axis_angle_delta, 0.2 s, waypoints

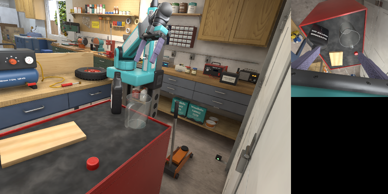R 429 469 1267, 46 -3 -89, 33 93 14, 128. Camera 1077 940 1380, -77 -52 -36, -59 80 10

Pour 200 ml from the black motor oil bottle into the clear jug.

position: 0.7 -5.2 -1.7; rotation: -0.45 -0.42 -0.79 8.9
